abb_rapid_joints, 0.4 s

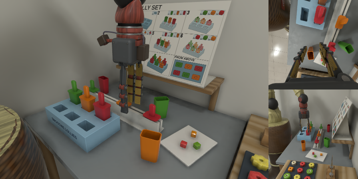R joints 28 -4 38 111 1 35 52, 402 -192 169, 0 0 -100, 99 17 0, 51. Torso joints 244. Camera 74 -431 394, 75 51 -42, 57 -82 1
MoveAbsJ [27.6,-4.2,38.2,110.7,0.6,35.3,52.3], vmax, fine, tool0;
g_MoveTo 51.0;
Set_torso [244.4];

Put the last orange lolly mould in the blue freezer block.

MoveAbsJ [36.2,2.0,39.3,105.6,0.0,32.7,40.6], vmax, fine, tool0;
